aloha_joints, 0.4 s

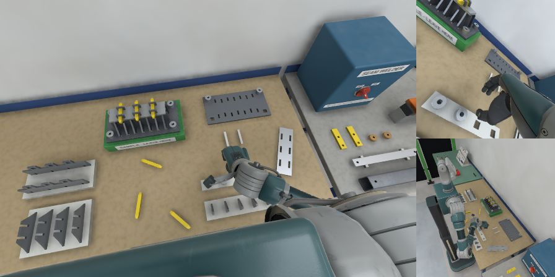R joints -12 44 -42 130 -11 -70 61, 314 -125 73, 0 -2 -100, 100 0 0, 41, tips 15 19 125, 24 75 125, 7 75 126, -10 40 66, -22 39 59. Torso joints 892. Base. Head -10 64. Camera 112 -15 742, 43 -7 -90, -17 -98 0
[-0.215, 0.772, -0.738, 2.277, -0.193, -1.219, 1.057, 0.43, 0.015, 0.019, 0.125, 0.024, 0.075, 0.125, 0.007, 0.075, 0.126, -0.010, 0.040, 0.066, -0.022, 0.039, 0.059, 0.892, 0.000, 0.000, 0.000, -0.174, 1.116]

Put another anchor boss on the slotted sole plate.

[-0.295, 0.714, -0.814, 2.290, -0.355, -1.246, 1.108, 0.43, 0.015, 0.019, 0.125, 0.024, 0.074, 0.125, 0.007, 0.075, 0.126, -0.010, 0.040, 0.066, -0.021, 0.039, 0.059, 0.892, 0.000, 0.000, 0.000, -0.174, 1.114]
